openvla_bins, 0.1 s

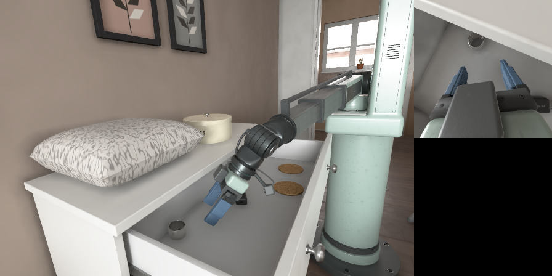R 9 185 561, -56 81 18, -4 -24 97, 77. Camera 377, -7 -97 -25

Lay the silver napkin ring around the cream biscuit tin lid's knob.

122 130 124 131 145 137 209
